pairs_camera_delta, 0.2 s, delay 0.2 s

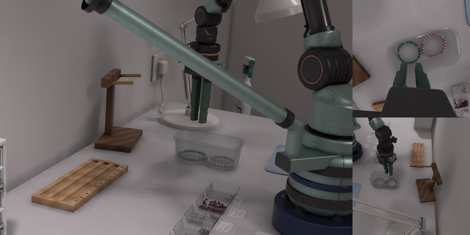R 52 -2 1369, -8 96 28, 73 25 -63, 15. Camera 483, 8 -96 -28

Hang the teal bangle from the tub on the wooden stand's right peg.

position x=-6 y=+14 z=+7 rotation rx=-0.5 ry=+7.0 rz=+2.1
